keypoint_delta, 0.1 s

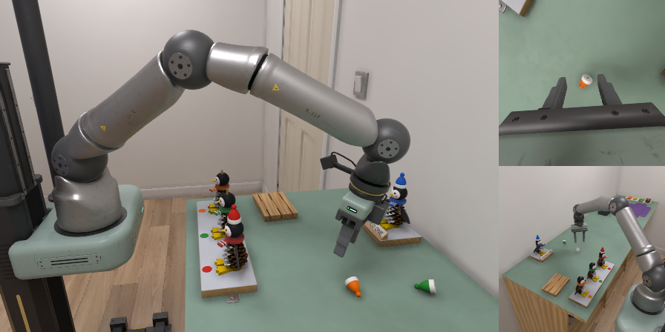R 195 377 568, -16 98 11, 60 1 80, 50. Base. Camera 485, 0 35 94, 100 0 0

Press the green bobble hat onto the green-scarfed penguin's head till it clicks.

R531512514563504459554503465 B500500500
